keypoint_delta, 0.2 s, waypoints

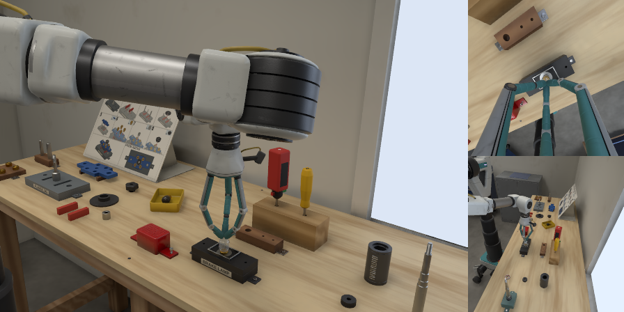R -10 479 878, 0 100 0, -15 0 -99, 0, tips 0 -5 200, 6 4 200, -5 4 201. Base. Camera 567, 1 32 95, 100 -2 0

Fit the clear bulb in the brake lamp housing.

R500508500500501504499501495t500507497i494496497m508494496 B500500500
